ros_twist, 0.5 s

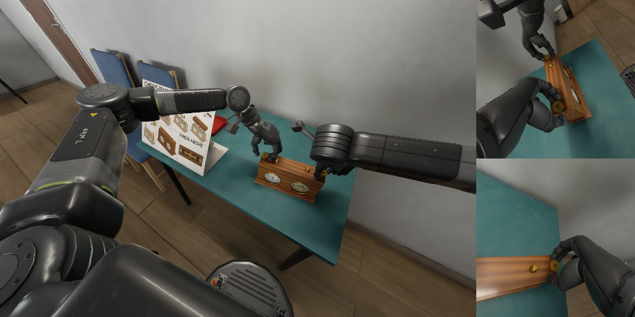R 476 -93 919, 0 1 -100, 82 -57 0, 31, tips 14 23 124, 23 69 125, 7 70 125, -10 41 66, -22 39 59. L 481 104 919, 0 0 -100, -13 99 0, 31, tips 15 -23 124, 24 -69 125, 7 -70 125, -10 -40 66, -22 -39 60. Base. Camera 100 33 1346, 59 27 -76, 39 -92 -3

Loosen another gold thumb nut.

right_twist: {linear: {x: 0.000, y: -0.001, z: 0.000}, angular: {x: 0.00, y: 0.00, z: -0.81}}
right_gripper: {position: 0.030}
right_thumb: {thumb_x: 0.000, thumb_y: 0.000, thumb_z: 0.000}
right_index: {index_x: 0.000, index_y: 0.000, index_z: 0.000}
right_middle: {middle_x: 0.000, middle_y: 0.000, middle_z: 0.000}
right_ring: {ring_x: 0.000, ring_y: 0.000, ring_z: 0.000}
right_little: {little_x: 0.000, little_y: 0.000, little_z: 0.000}
left_twist: {linear: {x: -0.002, y: 0.000, z: 0.000}, angular: {x: 0.00, y: 0.00, z: -0.82}}
left_gripper: {position: 0.031}
left_thumb: {thumb_x: 0.000, thumb_y: 0.000, thumb_z: 0.000}
left_index: {index_x: 0.000, index_y: 0.000, index_z: 0.000}
left_middle: {middle_x: 0.000, middle_y: 0.000, middle_z: 0.000}
left_ring: {ring_x: 0.000, ring_y: 0.000, ring_z: 0.000}
left_little: {little_x: 0.000, little_y: 0.000, little_z: 0.000}
cmd_vel: {linear: {x: 0.000, y: 0.000}, angular: {z: 0.000}}
